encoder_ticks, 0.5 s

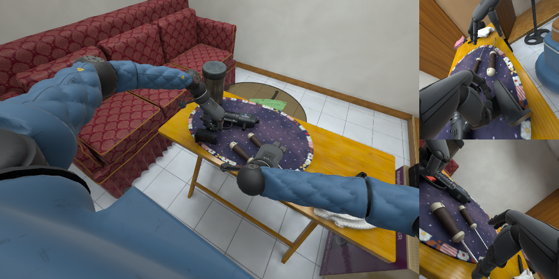R joints 79 -3 -113 91 -164 92 -72, 510 62 815, 37 -13 -92, 93 3 37, 96, tips 17 -13 122, 29 106 123, 6 107 125, -18 107 121. L joints 81 48 -100 67 -58 52 107, 560 319 788, -3 8 -100, -24 97 9, 0, tips 17 -37 107, 24 -52 108, 6 -44 69, -13 -41 61. Torso joints 338. Camera 130 45 1335, 53 35 -77, 55 -83 0
2947,2018,757,3086,181,3100,1229,96,17,-13,122,29,106,123,6,107,125,-18,107,121,2966,2595,911,2809,1393,2645,3260,0,17,-37,107,24,-52,108,6,-44,69,-13,-41,61,338

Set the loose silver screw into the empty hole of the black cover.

2947,2018,757,3086,181,3100,1229,96,17,-13,122,29,106,124,6,107,125,-18,107,121,2965,2590,914,2796,1396,2652,3253,0,18,-39,106,24,-51,107,6,-44,70,-13,-41,61,338
